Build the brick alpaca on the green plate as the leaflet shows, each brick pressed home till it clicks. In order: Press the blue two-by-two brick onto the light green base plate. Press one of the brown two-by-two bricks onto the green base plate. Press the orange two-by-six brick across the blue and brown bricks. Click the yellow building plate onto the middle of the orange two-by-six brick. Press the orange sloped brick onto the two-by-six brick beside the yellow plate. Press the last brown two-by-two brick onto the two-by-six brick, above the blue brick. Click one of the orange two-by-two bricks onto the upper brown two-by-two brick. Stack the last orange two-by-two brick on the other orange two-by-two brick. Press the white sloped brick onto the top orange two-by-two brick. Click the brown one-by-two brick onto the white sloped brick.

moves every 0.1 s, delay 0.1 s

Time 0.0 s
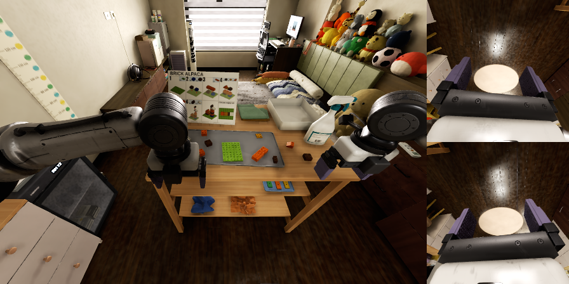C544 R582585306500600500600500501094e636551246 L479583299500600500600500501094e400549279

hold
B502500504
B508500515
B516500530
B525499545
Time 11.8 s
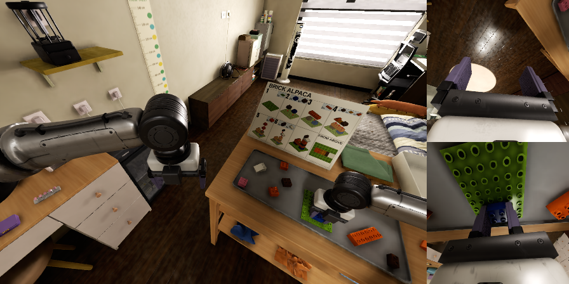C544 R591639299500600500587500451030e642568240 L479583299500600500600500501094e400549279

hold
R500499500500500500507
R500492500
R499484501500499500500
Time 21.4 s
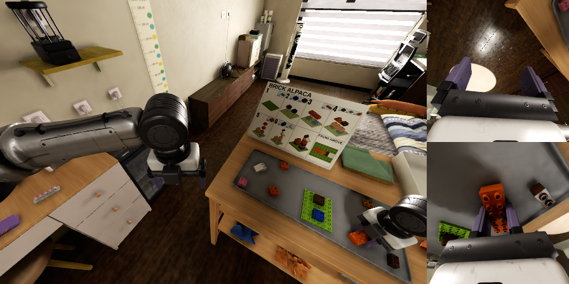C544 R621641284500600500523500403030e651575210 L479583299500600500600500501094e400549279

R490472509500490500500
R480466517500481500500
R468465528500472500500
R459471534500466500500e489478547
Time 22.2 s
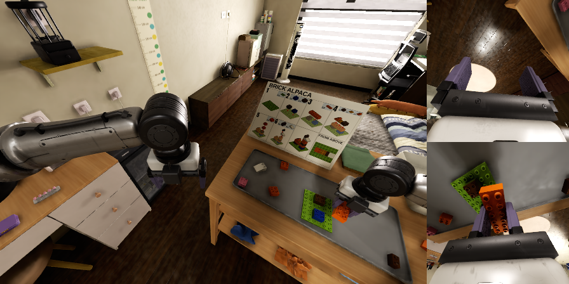C544 R599623303501600500579499439030e643564238 L479583299500600500600500501094e400549279

R489525508500488501500
R497518502
R500509500
hold
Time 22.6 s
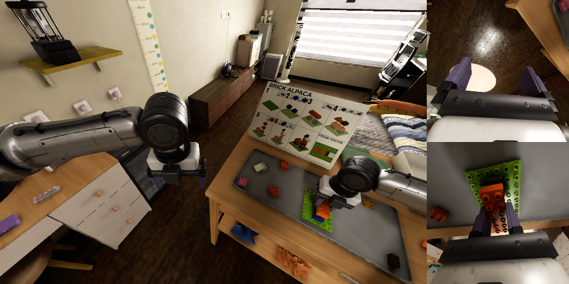C544 R594631306500600500587500451030e641566242 L479583299500600500600500501094e400549279

R500501500
hold
hold
hold
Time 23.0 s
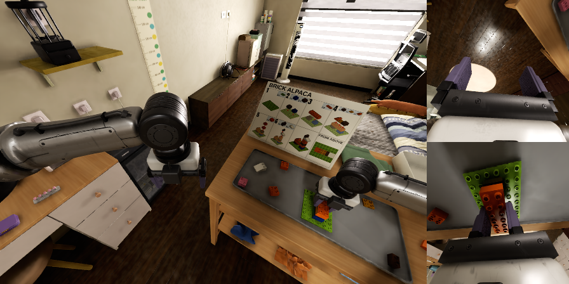C544 R594632306500600500587500451030e641566242 L479583299500600500600500501094e400549279

R500501500
R500503500
R500504500
R500505500
R500507499
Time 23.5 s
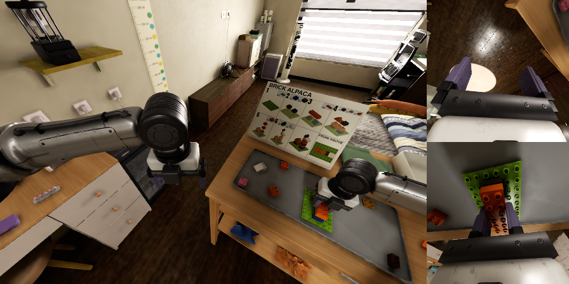C544 R594633306500600500587500451030e641566242 L479583299500600500600500501094e400549279

R500510498
R500514498
R499516497
hold
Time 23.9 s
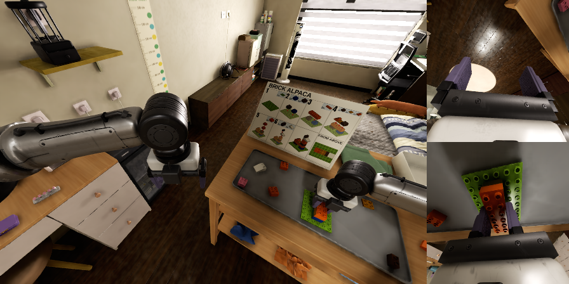C544 R594634306500600500587500451030e641567242 L479583299500600500600500501094e400549279

hold
R500508498
R500502499
R500501500
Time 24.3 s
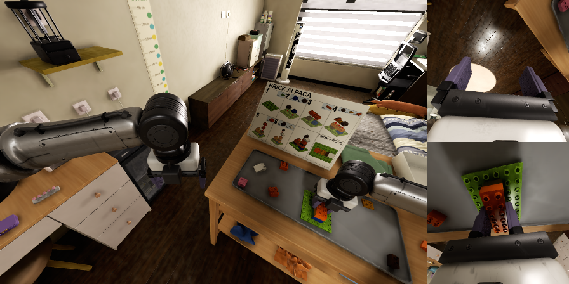C544 R594634306500600500587500451030e641567242 L479583299500600500600500501094e400549279

hold
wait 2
R500501500499500500510
R500501500499500500508
hold
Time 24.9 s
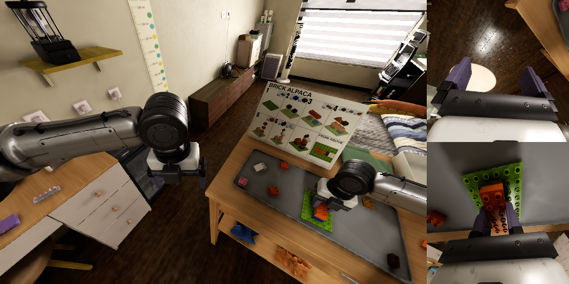C544 R594634306500600500587500451030e641567242 L479583299500600500600500501094e400549279

hold
hold
hold
R500498500500500500505
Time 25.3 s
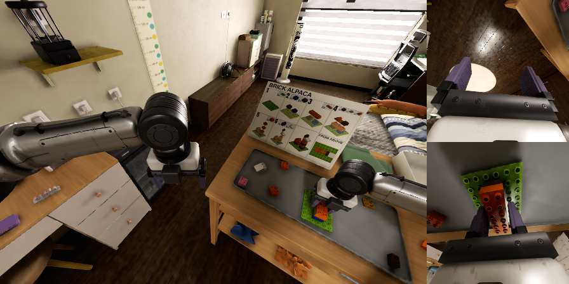C544 R594634306500600499587500451038e641567242 L479583299500600500600500501094e400549279

R500492500
R501485500e501492497
R505476500500499500500
R511471501
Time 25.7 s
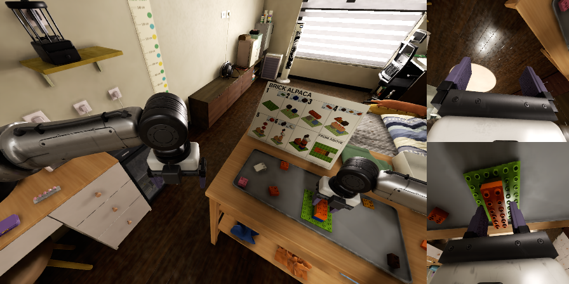C544 R595629306500600499587500451043e641565241 L479583299500600500600500501094e400549279

R525473502500499500500
R540480502500498500500
R553490503500498500500
R560499504500497500500
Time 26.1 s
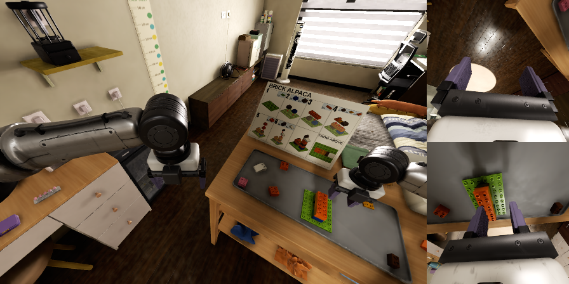C544 R610620307500600500588500453043e645565234 L479583299500600500600500501094e400549279

R561506504e506506485
R560511504500498499500e504504489
R556517503500498499500e503506493
R550521503500497499500e501506498
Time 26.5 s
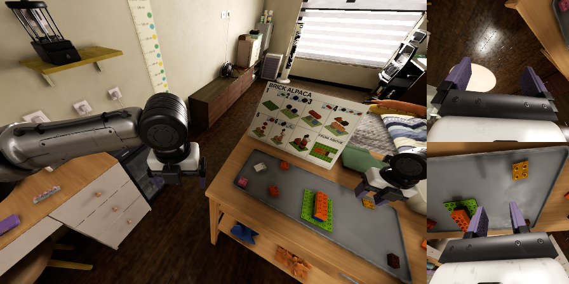C544 R631623309500600499590500456043e646567229 L479583299500600500600500501094e400549279

R535526502e500506501
R520528502501499500500e499506504
R508524501
R502517501
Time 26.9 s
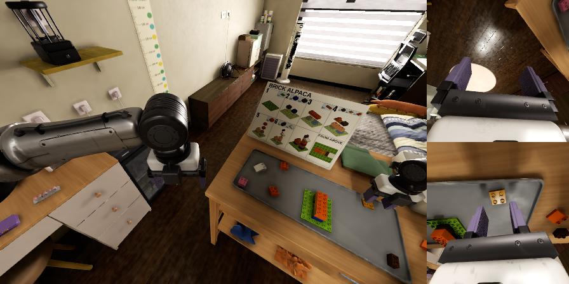C544 R645634309499600500591500458043e646570230 L479583299500600500600500501094e400549279

R500508500
hold
R500500500
hold
R499501500
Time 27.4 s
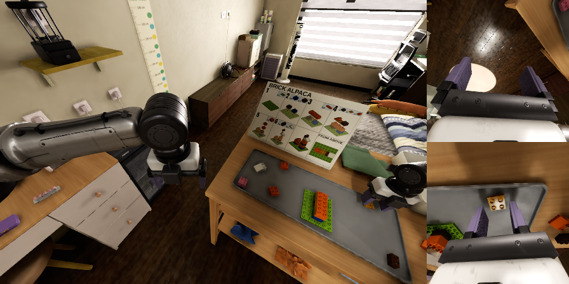C544 R645636309500600500591500458043e646570230 L479583299500600500600500501094e400549279

R500505500
R500510500
R500512500
R500511500500500499500
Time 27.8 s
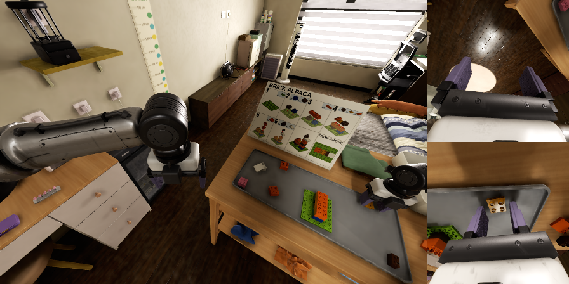C544 R644640309500600500591500458043e646571231 L479583299500600500600500501094e400549279

R500507500
hold
hold
R500500500500500500475
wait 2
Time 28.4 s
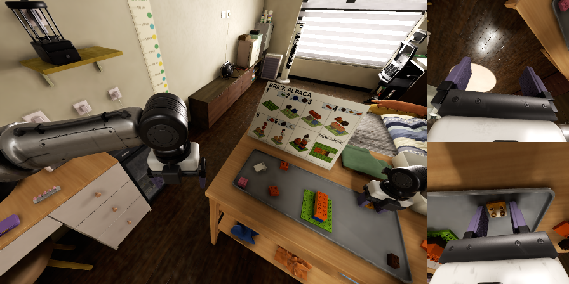C544 R644641309501600500591499458043e646571231 L479583299500600500600500501094e400549279

hold
hold
hold
hold
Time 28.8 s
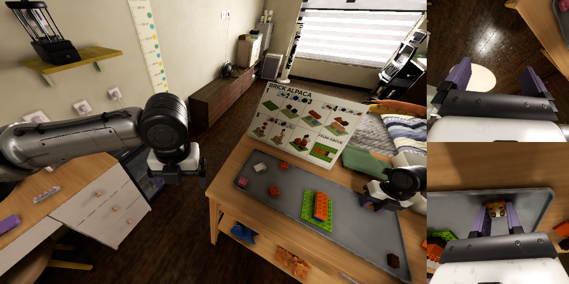C544 R644641309501600500591499458031e646571231 L479583299500600500600500501094e400549279

hold
R499491500
R497481500
R488469500
R476463498500501500500
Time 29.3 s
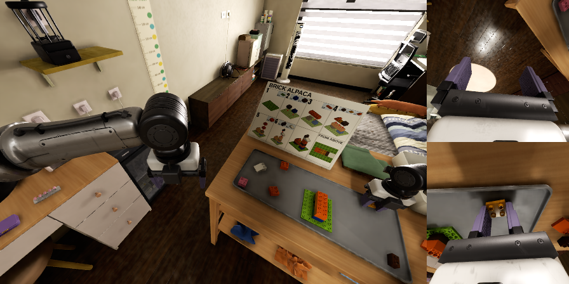C544 R644636309501600500591499458031e646570230 L479583299500600500600500501094e400549279

R460460497500502500500
R448464495499503501500e499488500
R439471495e497487506
R435479494500502500500e495487511
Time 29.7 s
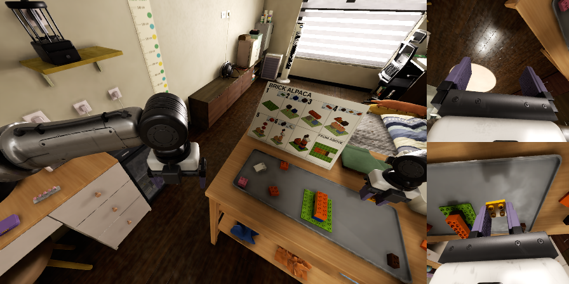C544 R626621308500600500589500455031e646566230 L479583299500600500600500501094e400549279

R433491494500503500500
R436503494
R449518495499502501500
R464527496
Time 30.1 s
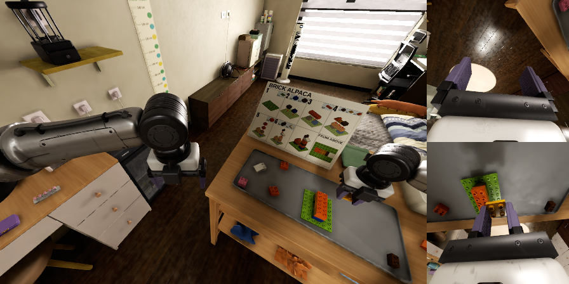C544 R600619305501600500588499453031e643563237 L479583299500600500600500501094e400549279

R481527498
R493520499
R499510500500501500500
hold
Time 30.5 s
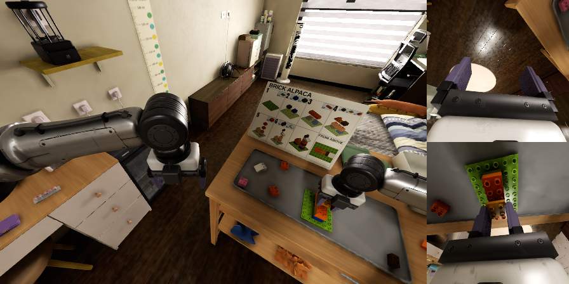C544 R593628304500600500587499452031e641565241 L479583299500600500600500501094e400549279

hold
hold
R500502500
R500504501
R500505501
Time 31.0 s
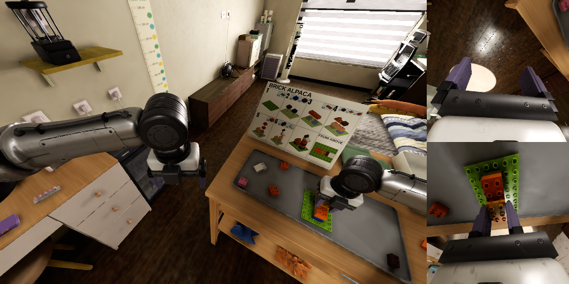C544 R593629305501600500587499451031e641565241 L479583299500600500600500501094e400549279

R500505500
R500509499
R500514498e501501499
R500515497
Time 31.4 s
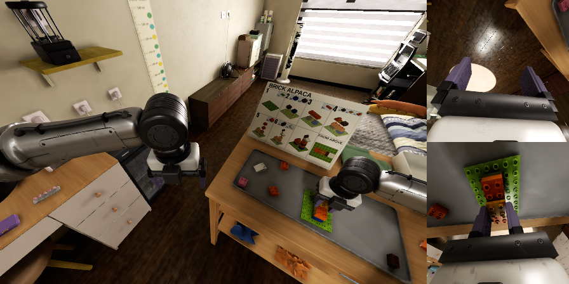C544 R593629305501600500587499451031e641566241 L479583299500600500600500501094e400549279

R500514497500500501500
R500510498
R500505499
hold
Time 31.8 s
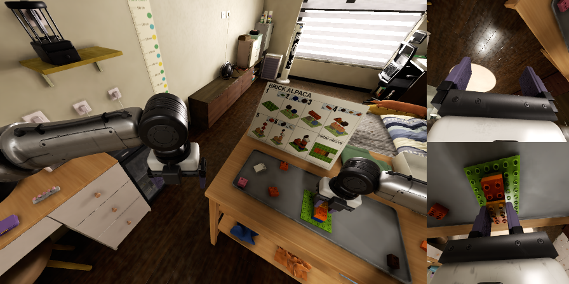C544 R593629305501600500587499451031e641565241 L479583299500600500600500501094e400549279

hold
R500504499
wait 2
R501500499
R501497499
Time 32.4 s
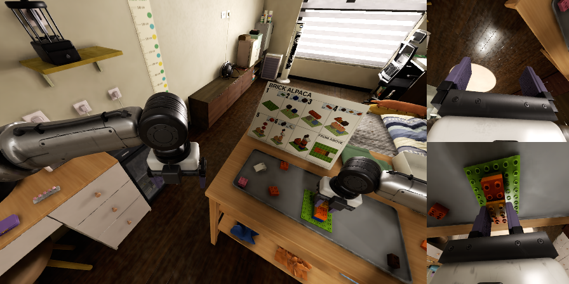C544 R593629305500600500587500451031e641565241 L479583299500600500600500501094e400549279

R501496500
hold
hold
hold
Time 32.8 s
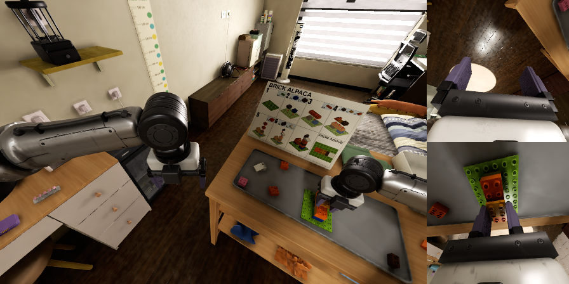C544 R594628305500600500587500451031e641565241 L479583299500600500600500501094e400549279

R499502500
R499503500
R500504500
R500505500
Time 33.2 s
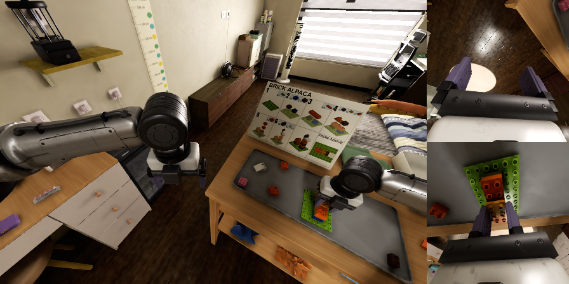C544 R593629305500600500587500451031e641565241 L479583299500600500600500501094e400549279

R500509499
R499513498
R499512498
hold
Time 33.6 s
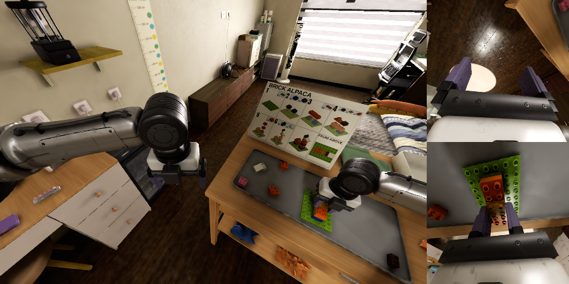C544 R593630305500600500587500451031e641566241 L479583299500600500600500501094e400549279

R500506498
R500501499
hold
R500500500
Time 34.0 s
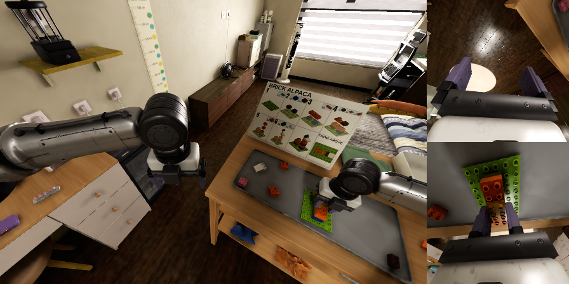C544 R594630305500600500587500451031e641566241 L479583299500600500600500501094e400549279

hold
hold
R500500500500500500510
R500500500500500500508
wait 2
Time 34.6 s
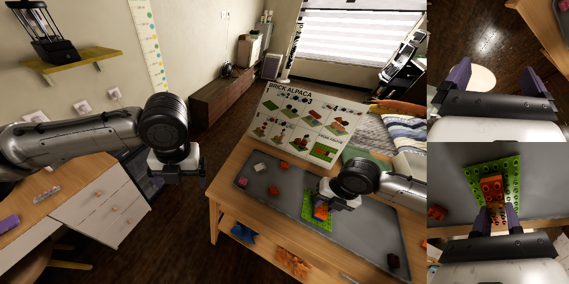C544 R594630305500600500587500451033e641566241 L479583299500600500600500501094e400549279

hold
hold
R500500500500500500507
R500496500
R501488499
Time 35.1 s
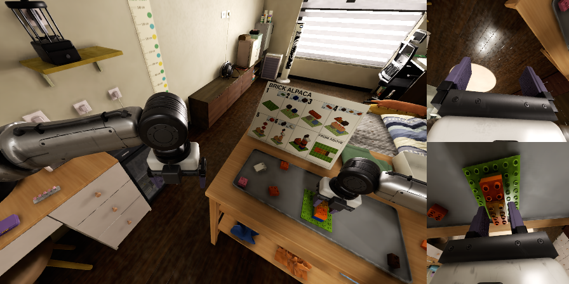C544 R594630305500600500587500451039e641566241 L479583299500600500600500501094e400549279

R508480497500495500500
R520475493500489500500
R536477487500483500500e513500469
R550483481500479500500e516505458
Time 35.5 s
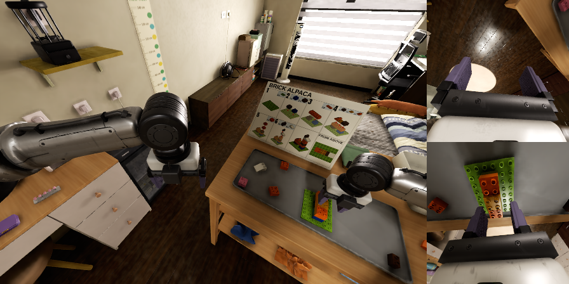C544 R597623303500600500590500457046e643565237 L479583299500600500600500501094e400549279

R558490478499477500500
R561495477499476500500
R561499477500476500500
R562503477500477499500
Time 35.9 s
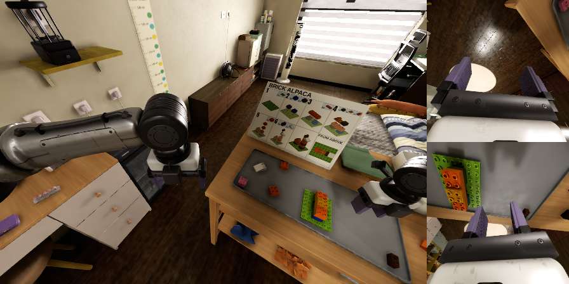C544 R622618294500600500600500492046e650571215 L479583299500600500600500501094e400549279

R562506477500477499500
R561509477500477499500
R560514478500477500500
R558518479499477500500
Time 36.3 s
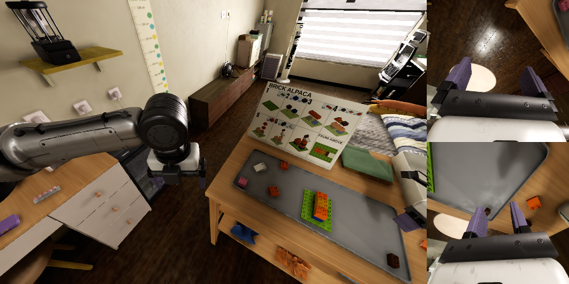C544 R645620286500600500598500520046e651576204 L479583299500600500600500501094e400549279

R550522482500479499500e499509486
R539525486500482499500e499508490
R524524491500487499500
R512520496500493499500
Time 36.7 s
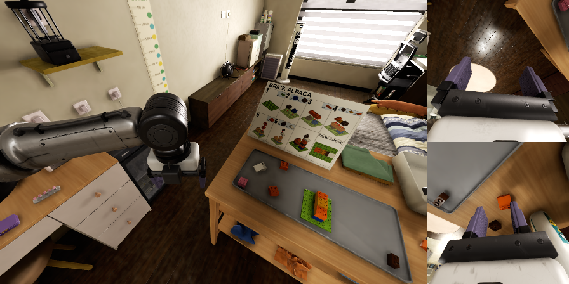C544 R665628278500600500588501548046e651579198 L479583299500600500600500501094e400549279

R504512499
R501505500
hold
hold
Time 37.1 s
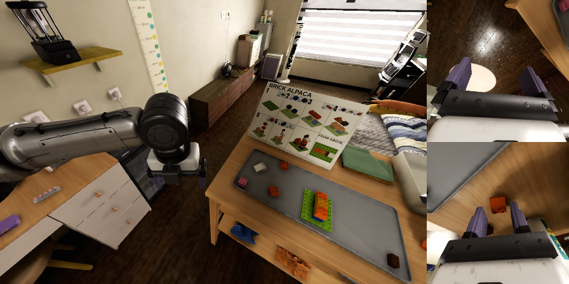C544 R668634277500600500585500553046e652579198 L479583299500600500600500501094e400549279

R499501500
R499506500
R500512500
R500515500
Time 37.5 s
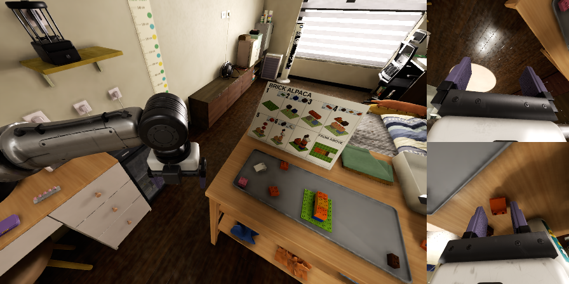C544 R668637277501600499585500553046e652579198 L479583299500600500600500501094e400549279

R500514500500500500473
R500510500
hold
hold
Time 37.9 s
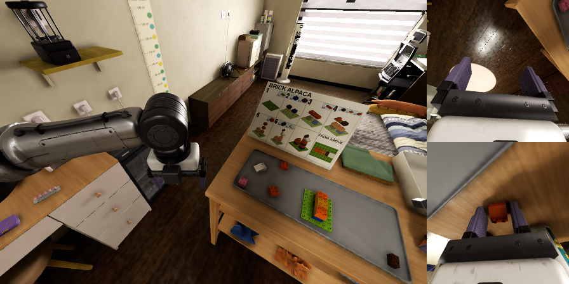C544 R668641277501600499585500553040e652579199 L479583299500600500600500501094e400549279

hold
R500500500
hold
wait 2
R500493500
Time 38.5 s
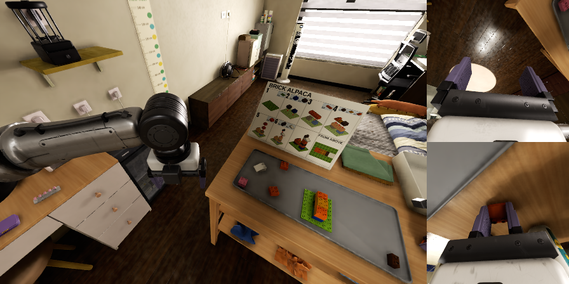C544 R668641277501600499585500553030e652579199 L479583299500600500600500501094e400549279

R498484501500501500500
R491474505500506500500
R482468510500511500500
R469467517500516500500
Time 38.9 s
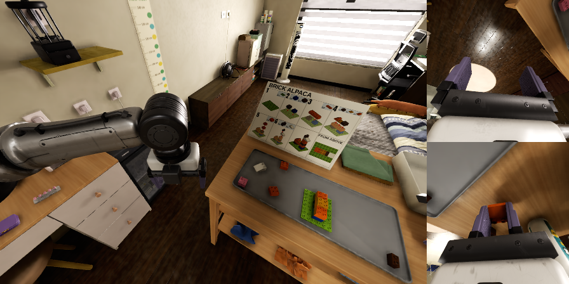C544 R665632279501600500589500546030e652579199 L479583299500600500600500501094e400549279

R459470523500519500500
R451475527500521501500
R448480529500521501500
R446485529500522500500
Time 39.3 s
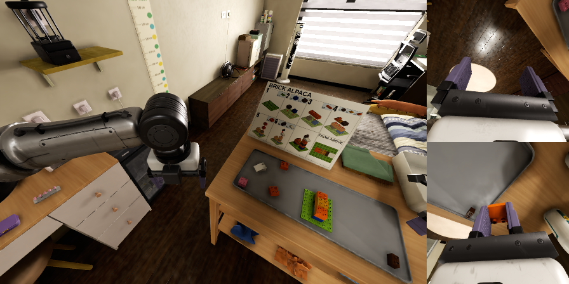C544 R646621289500600500598500519030e651574208 L479583299500600500600500501094e400549279

R445489529500522500500
R445492530500522501500e492481538
R445494530500522501500e489480543
R446496530500523500500e486479544
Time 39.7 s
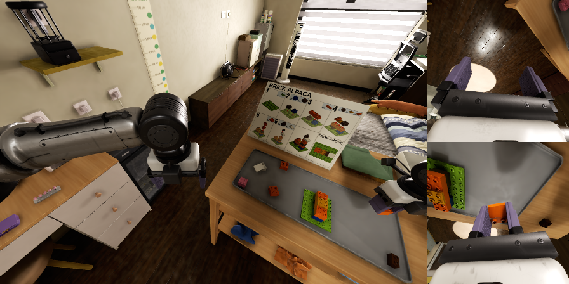C544 R623617301500600499599500488030e648567224 L479583299500600500600500501094e400549279

R446501529500523500500
R451503527501522500500
R458508522500520501500
R472514515500515501500
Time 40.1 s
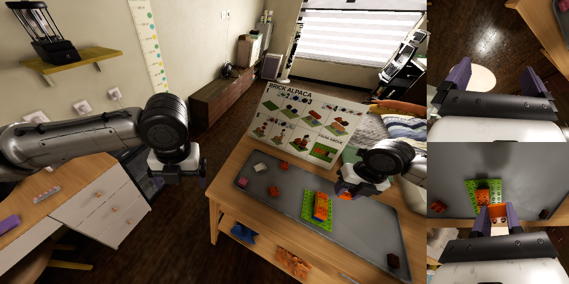C544 R603618312500600499591499459030e641562241 L479583299500600500600500501094e400549279

R484519508500509500500
R494519503501504500500
R499515501
R501509500
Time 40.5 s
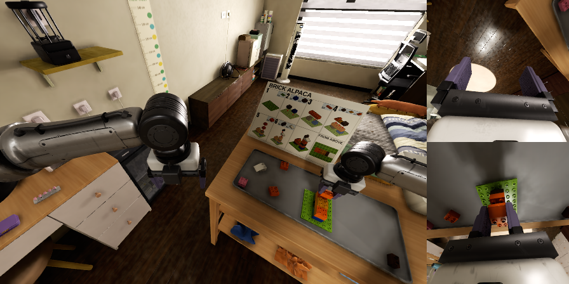C544 R599625314500600500587500451030e639564245 L479583299500600500600500501094e400549279

hold
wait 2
R500502500
R500504500499501500500
R500505500
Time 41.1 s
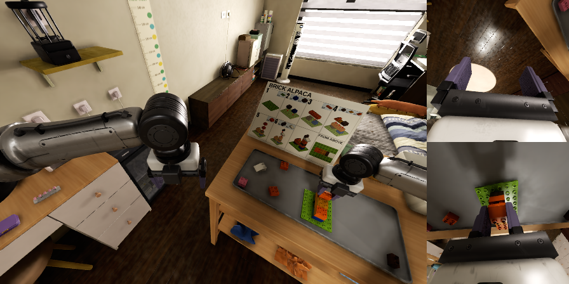C544 R599627314500600500587500451030e639564245 L479583299500600500600500501094e400549279

R500506500
R500509499
R499513498e499501502
R499512498
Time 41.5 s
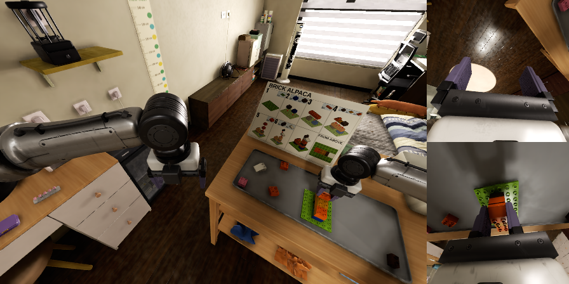C544 R599629314500600499587500451030e639564245 L479583299500600500600500501094e400549279

hold
R500506498
R500502499
R500501499
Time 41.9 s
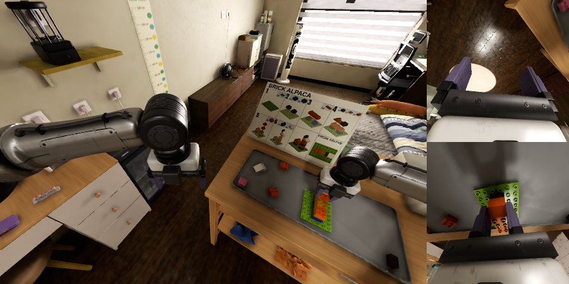C544 R599629314500600499587500451030e639564245 L479583299500600500600500501094e400549279

hold
R500501500
hold
R500501500500500500510
R500501500500500500508
hold
